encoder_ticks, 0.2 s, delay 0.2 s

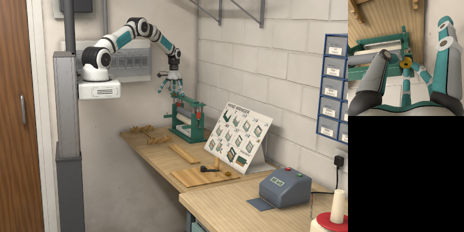R joints -42 59 62 0 59 5, 576 466 1092, 0 0 -100, 80 60 0, 23, tips 0 -19 145, 96 -31 142, 12 15 145, -10 17 145, -100 -33 140. Torso joints 906. Base. Camera -77 -2045 1598, 24 94 -25, 97 -25 1
1570,2722,2749,2048,2718,2103,23,0,-19,145,96,-31,142,12,15,145,-10,17,145,-100,-33,140,906,0,0,2048

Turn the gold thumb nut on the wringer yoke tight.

1571,2720,2750,2048,2718,2306,24,0,-20,145,98,-32,141,13,15,145,-10,18,145,-100,-33,140,906,0,0,2048
